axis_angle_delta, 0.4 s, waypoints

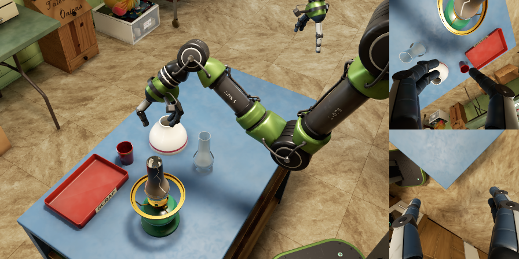R 681 -39 287, 0 0 -100, 100 0 0, 126, tips 0 -75 146, 12 74 147, -12 74 147. L 391 608 306, 1 14 -99, 4 99 14, 55, tips 0 37 145, 12 -36 146, -12 -35 146. Base. Camera -341 735 1062, 65 -21 -73, -29 -96 1

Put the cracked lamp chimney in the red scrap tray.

right position: 0.0 0.0 0.0
left position: -12.7 4.1 4.2; rotation: 0.82 0.07 0.57 6.9; thumb: 0.0 0.0 0.0; index: 0.0 0.0 0.0; middle: 0.0 0.0 0.0
base: 0.0 0.0 0.0
